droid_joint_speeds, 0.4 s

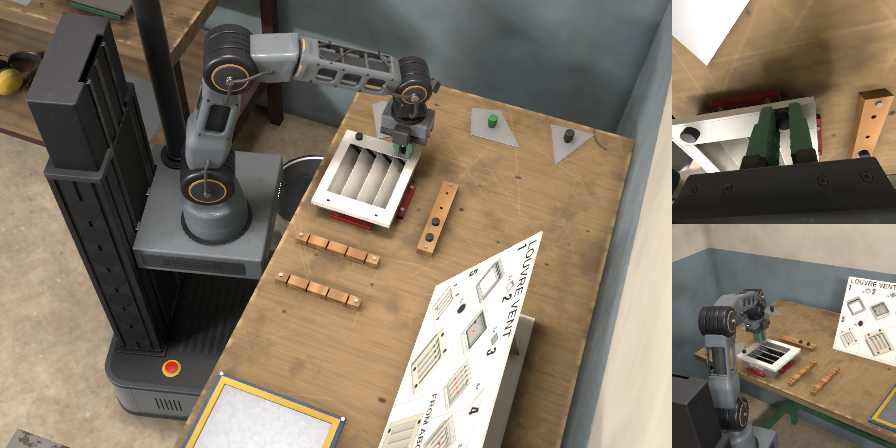R joints -10 7 101 0 71 116, 459 71 63, 1 0 -100, 96 -26 1, 14. Torso joints 314. Base. Camera 433 -1068 1386, -6 57 -82, 99 11 1

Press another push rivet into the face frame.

[0.00, -0.03, -0.05, 0.00, 0.08, 0.00, 1.00, -0.001, 0.000, 0.000, 0.000]
